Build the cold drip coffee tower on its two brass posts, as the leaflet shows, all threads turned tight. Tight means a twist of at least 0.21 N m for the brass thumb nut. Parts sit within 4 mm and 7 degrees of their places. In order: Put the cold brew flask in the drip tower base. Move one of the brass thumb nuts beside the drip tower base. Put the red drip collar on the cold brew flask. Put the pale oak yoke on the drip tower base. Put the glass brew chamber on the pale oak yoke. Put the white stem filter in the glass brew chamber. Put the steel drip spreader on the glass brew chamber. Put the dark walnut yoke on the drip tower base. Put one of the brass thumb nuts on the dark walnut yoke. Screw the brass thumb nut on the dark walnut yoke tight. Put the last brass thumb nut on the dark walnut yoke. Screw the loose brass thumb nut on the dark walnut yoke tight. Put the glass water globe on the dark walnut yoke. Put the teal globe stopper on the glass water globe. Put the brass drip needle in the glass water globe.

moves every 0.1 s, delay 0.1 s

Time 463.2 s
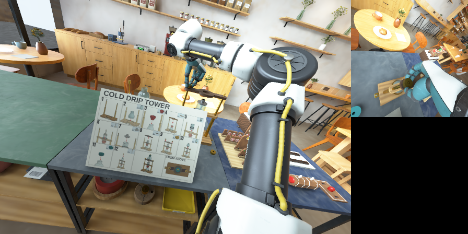C531 R526543403499600500576501565021t510530623i524565625m506565625r490541558l479541553e556505318 E443523

R501498500500537500500t512531487r500501499l500501498
R501498500500535500500
R501498499500527500500t519530488r499501499l500500499
R501498499500521500500t521531487r499501499
R502498498500518500500t520531487m499482492r499501499
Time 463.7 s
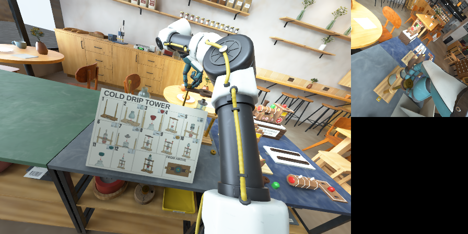C531 R526543404499600501599501514020t505530622i524563624m507566625r490542557l478542551e532506322 E443523

R501498498500517500500t521532487r500501499
R500498499500512500500
Rt523532486m498483492
R501499499
Rt524532486
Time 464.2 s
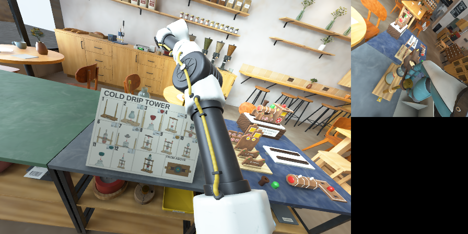C531 R526543404499600500600501494019t505530623i524563624m506565625r490543556l478541551e517517328 E443523

hold
Rt518530488i497487495m499485493
Rt511514497i499494498m500493497
R501498499t500499500i500501500m501500500
Rt501497500i500503500m501502500
Rt502495500i500505500m500504500
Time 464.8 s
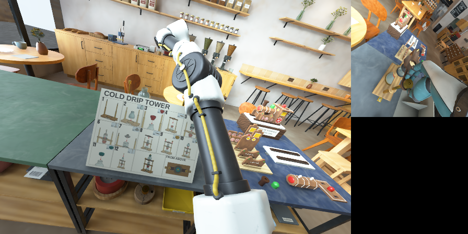C531 R526543404499600500600501494022t503529622i524564625m506567625r490543556l478541551e517518328 E443523

Rt506490501i500510501m500508500r500498502l500499501
Rt508491502i500507501m500508500r500498506l501498505
Rt508495501m501505500r500499505l500499504
Rt505499501m501499500r500499503l501498504
Rt503501500r500500502l500499504
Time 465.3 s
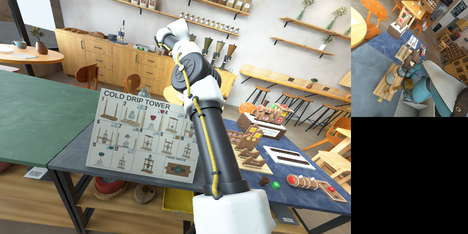C531 R526543404499600500600501494041t512519624i524573625m506576625r490541561l478540555e517518327 E443523

Rr500500502
Rr500500502l500501503
Rt501500500r500500502l501500502
Rr500500502
Rr500500502
Rr500500502
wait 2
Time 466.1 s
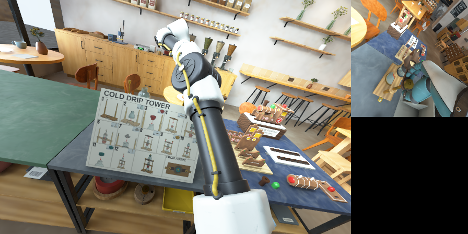C531 R527543404499600500600501494039t515520624i524573625m507574625r490540566l479539560e517518327 E443523

R501499495
hold
hold
hold
R501499497501493500500
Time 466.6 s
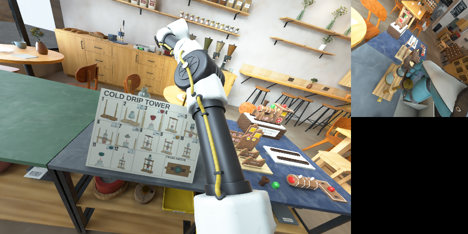C531 R527543404499600500600501494039t515520624i524573625m507574625r490540566l479539560e518516327 E443523

R501498497501486500500
R502496495500483500500
R501497497500483500500
R500498498500480500500
R501498498500471500500
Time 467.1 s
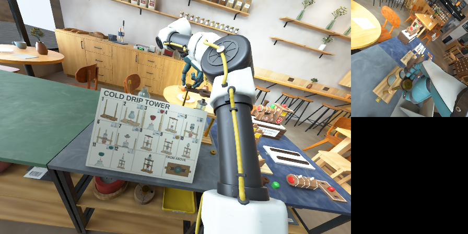C531 R526543404499600500598501519039t515520624i524573625m507573625r490540566l479539560e531507322 E443523

R501495498500468500500
R501488497501479501500
R500483498501492501500t500492500i500508500m500508500
R498479498500497500500
R498477496500495500500i500507500
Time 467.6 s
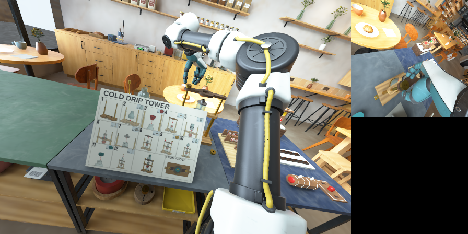C531 R526538404499600500585501552046t515517624i524577626m507577625r490540566l479539560e545502318 E443523

R497476493500490500500
R497475491501487500500
R496477491501487500500
R496481492500489500500
R497489495500493500500
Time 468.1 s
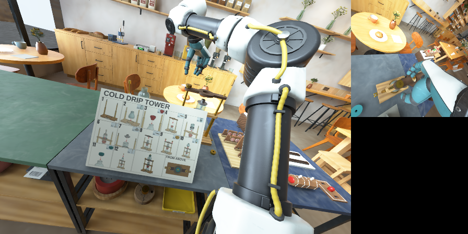C531 R525527401499600501574501567055t515512624i524581626m507581625r490540566l479539560e546498313 E443523

hold
hold
R501498498
hold
hold
R500497499
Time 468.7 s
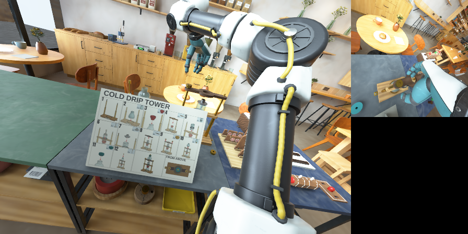C531 R524525400499600500571501570055t515512624i524581626m507581625r490540566l479539560e547497312 E443523

hold
hold
hold
B500500498
B499502491
B498506479
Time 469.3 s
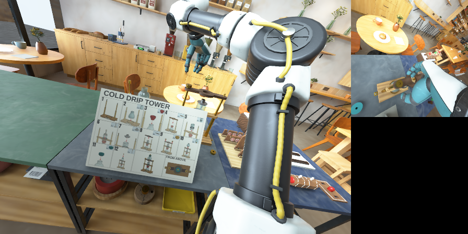C531 R524525401499600500571500570055t515512624i524581626m507581625r490540566l479539560e547497312 E443523

B498510465
B497513452
B496516442
B495518432
B496519427
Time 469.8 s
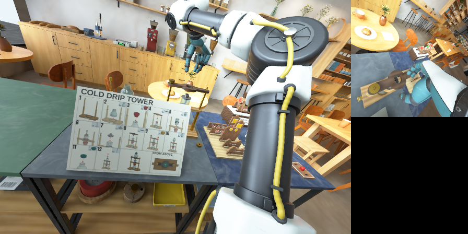C531 R524525400499600500571500570055t515512624i524581626m507581625r490540566l479539560e547497312 E443523

B496520424
B495521423
B495521425
B496519429
B496517436
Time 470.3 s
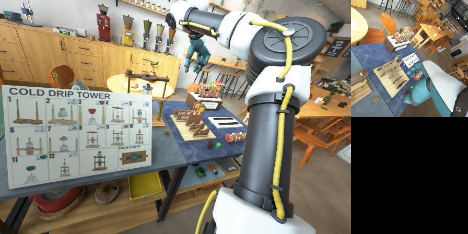C531 R524525401499600500571501570055t515512624i524581626m507581625r490540566l479539560e547497312 E443523

B496514446
B497512457
B498508470
B499505483
hold
